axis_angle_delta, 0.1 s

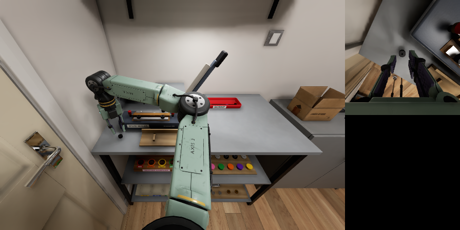R 690 277 64, 0 -1 -100, 60 -80 0, 31. Base. Head 0 38. Camera 242 1 509, 78 1 -62, 1 -100 0

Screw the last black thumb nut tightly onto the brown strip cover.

position: 0.0 0.1 -1.6; rotation: 0.06 0.00 1.00 8.0
base: 0.0 0.0 0.0
